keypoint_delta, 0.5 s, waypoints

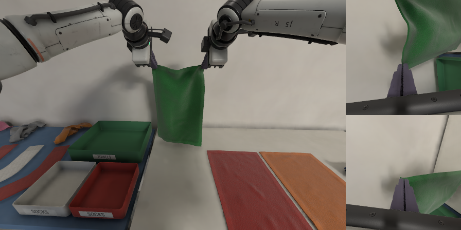R 130 64 595, -3 52 86, -3 86 -52, 1. L -78 62 607, 11 51 85, -3 86 -51, 2. Base. Head 0 26. Camera 1316, 0 44 90, 100 0 0

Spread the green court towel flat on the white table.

R500501507500501498500493503 L499502506501493503501501498 B500500500 E500502
